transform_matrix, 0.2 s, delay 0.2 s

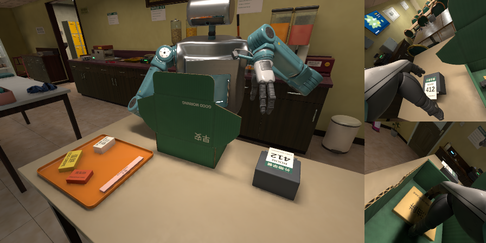R 449 -67 20, 0 1 -100, 48 88 0, 87, tips 15 -5 125, 21 97 126, 4 97 125. L 512 113 237, 0 0 -100, -100 0 0, 96, tips 15 12 123, 21 -106 124, 4 -106 125. Base. Camera 1081 -126 458, -89 -3 -45, -2 100 -3
right matrix: -0.880 0.476 -0.003 0.449 0.476 0.880 0.005 -0.067 0.005 0.003 -1.000 0.020; gripper: 0.087; thumb: 0.015 -0.005 0.125; index: 0.021 0.097 0.126; middle: 0.004 0.097 0.125
left matrix: 0.000 -1.000 -0.003 0.512 -1.000 0.000 -0.001 0.113 0.001 0.003 -1.000 0.237; gripper: 0.096; thumb: 0.015 0.012 0.123; index: 0.021 -0.106 0.124; middle: 0.004 -0.106 0.125
base: 0.000 0.000 0.000

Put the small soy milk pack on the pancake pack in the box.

right matrix: -0.798 0.603 -0.002 0.433 0.603 0.798 0.003 -0.099 0.004 0.001 -1.000 0.097; gripper: 0.096; thumb: 0.015 -0.010 0.124; index: 0.021 0.104 0.125; middle: 0.004 0.104 0.125
left matrix: 0.000 -1.000 -0.002 0.512 -1.000 0.000 -0.001 0.113 0.001 0.002 -1.000 0.237
